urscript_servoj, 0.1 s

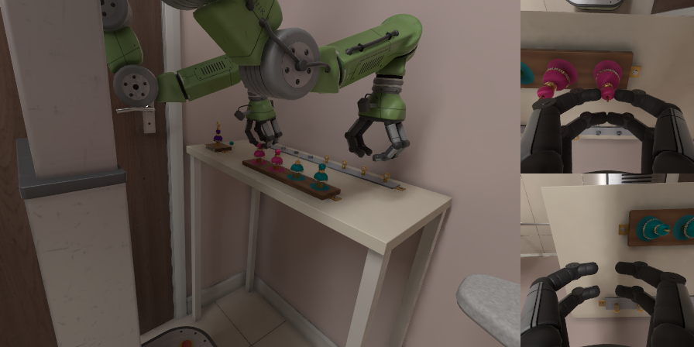R joints 7 -24 64 71 123 144 27, 444 -239 104, 0 0 -100, 1 100 0, 21, tips 19 -19 131, 18 18 131, -18 19 131, -18 -18 130. L joints -22 -24 30 106 132 122 68, 405 91 65, 26 0 -97, 1 100 0, 14, tips 18 15 130, 18 -15 131, -18 -7 130, -18 7 130. Torso joints 835. Base. Camera -159 -523 257, 63 70 -32, 76 -65 7
servoj([0.1140, -0.4222, 1.1203, 1.2325, 2.1523, 2.5078, 0.4744]) # right
rq_move(213) # right
set_thumb([0.019, -0.019, 0.131]) # right
set_index([0.018, 0.018, 0.131]) # right
set_middle([-0.018, 0.019, 0.131]) # right
set_ring([-0.018, -0.018, 0.130]) # right
servoj([-0.3870, -0.4231, 0.5279, 1.8586, 2.3095, 2.1315, 1.1903]) # left
rq_move(227) # left
set_thumb([0.018, 0.015, 0.130]) # left
set_index([0.018, -0.015, 0.131]) # left
set_middle([-0.018, -0.007, 0.130]) # left
set_ring([-0.018, 0.007, 0.130]) # left
set_torso([0.835])
set_base([0.000, 0.000, 0.0000])

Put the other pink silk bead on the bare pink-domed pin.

servoj([0.1142, -0.4209, 1.1189, 1.2336, 2.1526, 2.5068, 0.4748]) # right
rq_move(212) # right
set_index([0.018, 0.019, 0.131]) # right
set_ring([-0.018, -0.019, 0.131]) # right
servoj([-0.3863, -0.4226, 0.5266, 1.8590, 2.3101, 2.1306, 1.1909]) # left
rq_move(220) # left
set_thumb([0.018, 0.017, 0.130]) # left
set_index([0.018, -0.017, 0.131]) # left
set_middle([-0.018, -0.009, 0.130]) # left
set_ring([-0.018, 0.009, 0.130]) # left
